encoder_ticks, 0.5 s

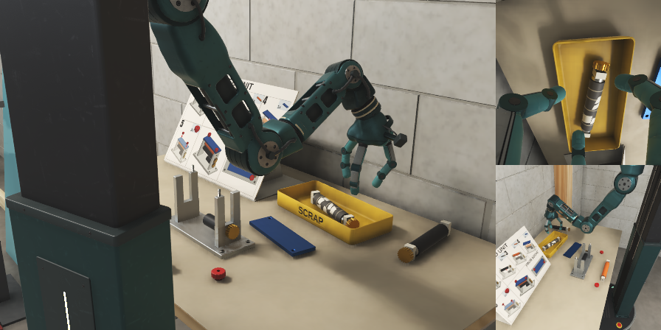R joints 20 24 99 -22 -92 -150, 500 -188 109, -3 4 -100, -55 83 5, 78, tips 0 -27 153, 50 29 153, -50 29 152. Torso joints 711. Base. Camera -607 -604 552, 79 52 -33, 55 -84 0
2270,2326,3171,1803,1002,343,78,0,-27,153,50,29,153,-50,29,152,711,0,0,2048

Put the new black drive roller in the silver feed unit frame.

2404,2442,2871,1651,1059,663,78,0,-27,153,50,29,153,-50,29,152,711,0,0,2048
